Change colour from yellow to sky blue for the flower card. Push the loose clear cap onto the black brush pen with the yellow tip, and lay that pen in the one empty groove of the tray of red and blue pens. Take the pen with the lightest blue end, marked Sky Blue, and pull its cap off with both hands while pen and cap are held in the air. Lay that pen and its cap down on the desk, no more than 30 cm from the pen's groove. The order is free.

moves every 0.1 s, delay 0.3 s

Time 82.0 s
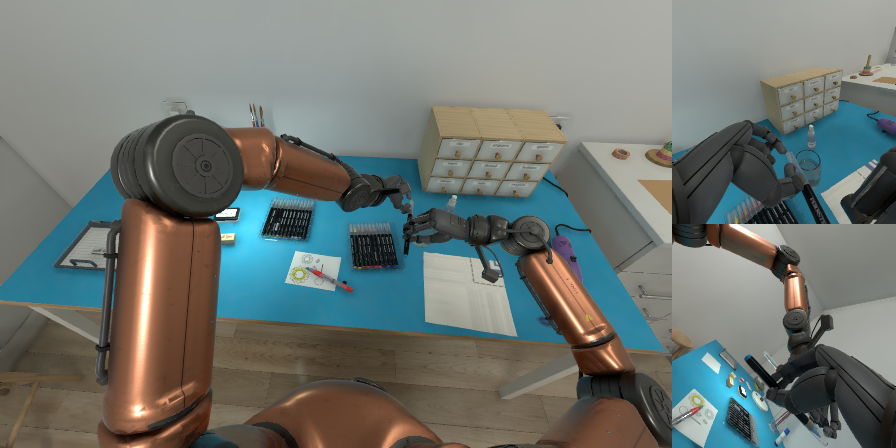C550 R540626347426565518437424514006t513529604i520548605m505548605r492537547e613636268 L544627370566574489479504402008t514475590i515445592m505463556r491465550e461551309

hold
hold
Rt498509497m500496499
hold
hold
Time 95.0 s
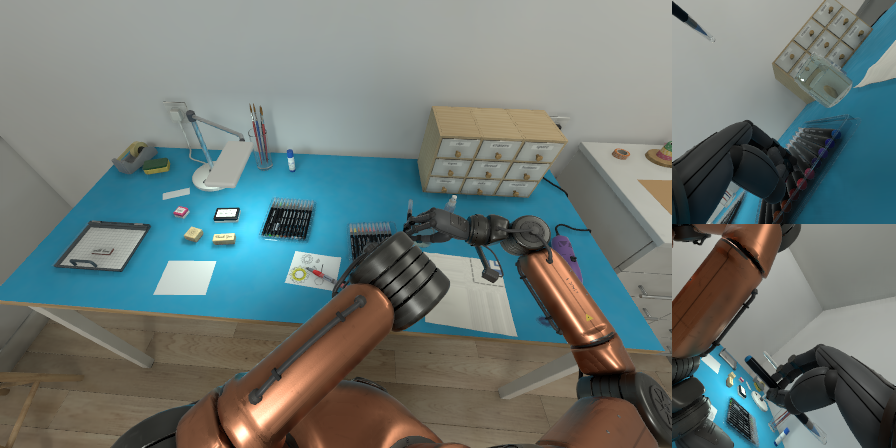C550 R540626347426565518437424514006t512529604i520547605m505548605r492537547e613636268 L529678369514581557479558422000t518463567i514460605m505464562r492466555e519585296

L500503500
L500500500
hold
hold
Li500501500
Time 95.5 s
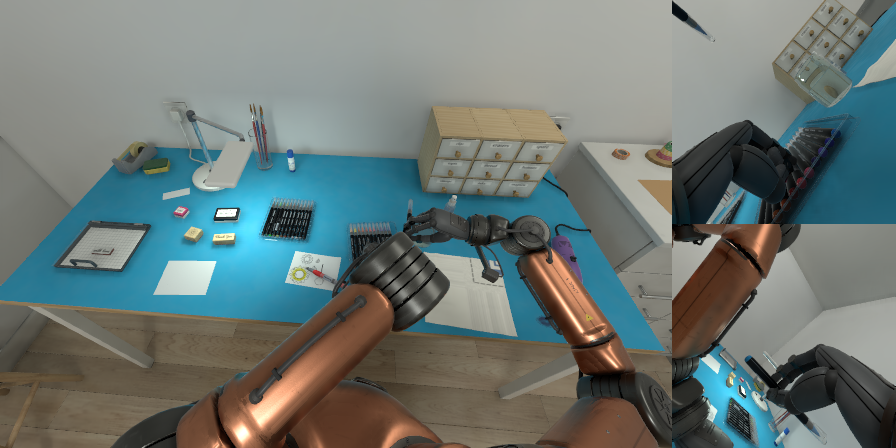C550 R540626347426565519437424514006t512529604i520547605m505548605r492537547e613636268 L529678369515581557479559422000t518463567i514459605m505464562r492466555e519585296

hold
hold
hold
hold
L500501500
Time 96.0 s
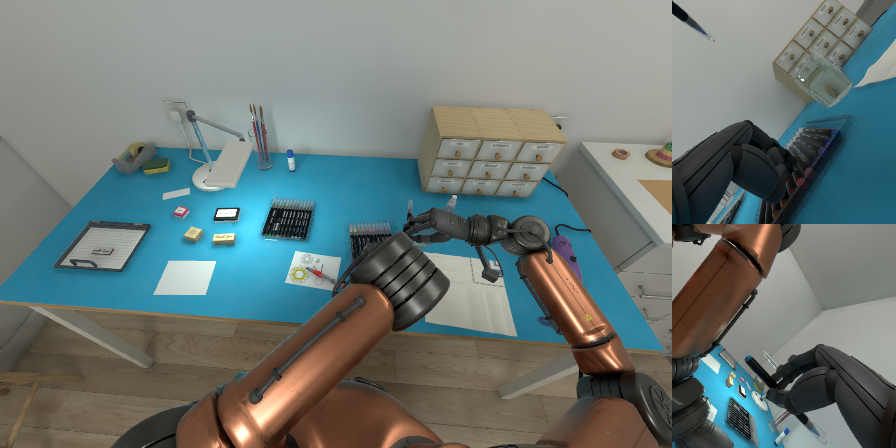C550 R540626347426565518437424514006t512529604i520547605m505548605r492537547e613636268 L529678369514581557479558422000t518463567i514459605m505464562r492466555e519585296

Li500502499
L499502503
L497502510
L495502516i500502499
L492502522
